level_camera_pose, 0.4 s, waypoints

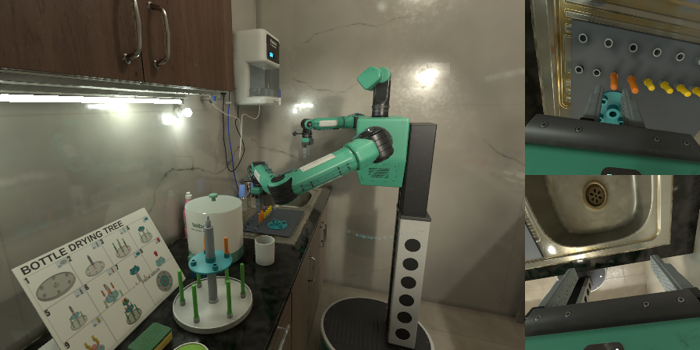R 293 321 1887, 0 100 -1, 35 1 94, 110. L -24 511 1390, 0 100 -1, 34 1 94, 27. Base. Camera 609, 0 23 97, 100 2 0
R573580722500600499535501594110 L494628597500600499534501594027 B500500500

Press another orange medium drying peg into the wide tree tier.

L494629598500600499534501594027
